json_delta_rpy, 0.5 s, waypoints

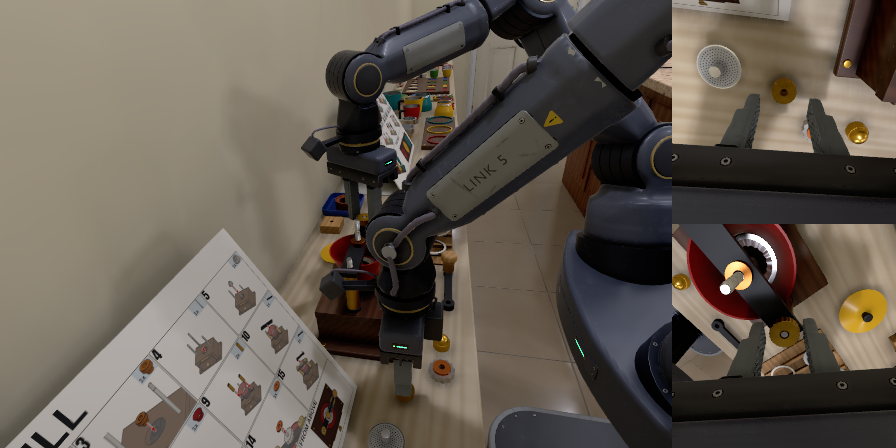R 517 -20 975, 0 0 -100, 86 -51 0, 35. L 429 185 853, 0 0 -100, 1 -100 0, 44. Base. Camera 394 531 1285, 26 -83 -50, -96 -25 -9

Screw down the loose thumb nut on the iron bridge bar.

{"right": {"position": {"x": 0.4, "y": -0.7, "z": -0.1}, "rotation": {"roll": 0.1, "pitch": 0.1, "yaw": 63.8}}, "left": {"position": {"x": 0.0, "y": -0.2, "z": -0.1}, "rotation": {"roll": 0.1, "pitch": 0.0, "yaw": -0.3}}, "base": {"forward": 0.2, "left": 0.1, "turn_left": 0.0}}
